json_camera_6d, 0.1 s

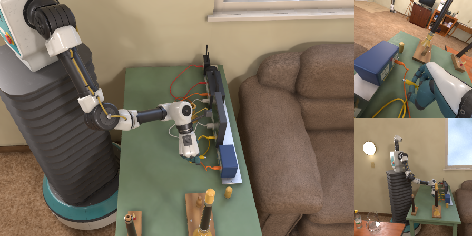R 87 168 1333, 28 61 74, 3 77 -64, 1, tips 19 35 106, 19 56 108, 7 45 63, -10 43 56, -22 42 51. Base. Camera 1922, 1 -65 -76
{"arm": {"position": [0.087, 0.168, 1.333], "rotation": [0.959, -0.199, -0.203, 0.026, 0.771, -0.637], "gripper": 0.001, "thumb": [0.019, 0.035, 0.106], "index": [0.019, 0.056, 0.108], "middle": [0.007, 0.045, 0.063], "ring": [-0.010, 0.043, 0.056], "little": [-0.022, 0.042, 0.051]}, "base": [0.000, 0.000, 0.000]}

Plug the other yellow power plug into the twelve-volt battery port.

{"arm": {"position": [0.114, 0.167, 1.335], "rotation": [0.959, -0.202, -0.197, 0.018, 0.742, -0.670], "gripper": 0.000, "thumb": [0.020, 0.039, 0.105], "index": [0.020, 0.052, 0.106], "middle": [0.007, 0.045, 0.063], "ring": [-0.010, 0.043, 0.056], "little": [-0.021, 0.042, 0.051]}, "base": [0.000, 0.000, 0.000]}
